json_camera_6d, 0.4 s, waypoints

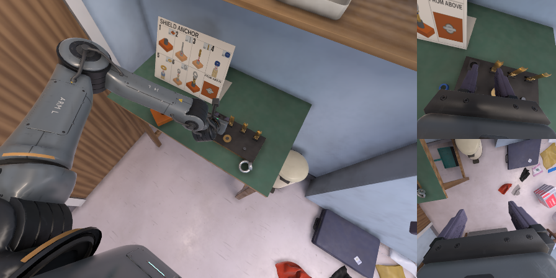R 524 230 377, 0 39 92, 85 49 -21, 94. L 58 -92 750, 34 -31 89, 88 43 -19, 39. Base. Head 33 66. Camera 771, 0 -41 -91
{"right": {"position": [0.524, 0.230, 0.377], "rotation": [0.533, -0.777, 0.335, 0.846, 0.491, -0.208], "gripper": 0.094}, "left": {"position": [0.058, -0.092, 0.750], "rotation": [0.319, -0.849, -0.422, 0.883, 0.428, -0.192], "gripper": 0.039}, "base": [0.000, 0.000, 0.000], "head": [0.576, 1.149]}

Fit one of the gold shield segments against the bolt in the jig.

{"right": {"position": [0.523, 0.231, 0.377], "rotation": [0.534, -0.777, 0.335, 0.846, 0.492, -0.207], "gripper": 0.094}, "left": {"position": [0.090, -0.084, 0.752], "rotation": [0.365, -0.823, -0.434, 0.845, 0.489, -0.218], "gripper": 0.039}, "base": [0.000, 0.000, 0.000], "head": [0.576, 1.149]}
